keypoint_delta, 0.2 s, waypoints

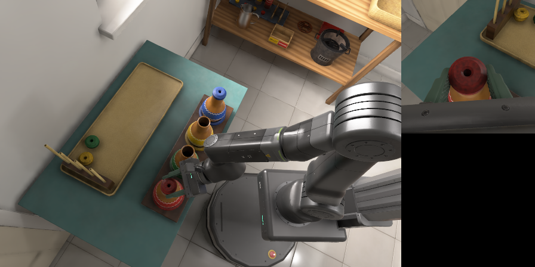R 0 817 156, -75 64 -18, -24 0 97, 49. Base. Camera 991, 12 91 39, 99 -13 0

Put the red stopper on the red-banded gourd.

R500500500498501509503501492 B500500500
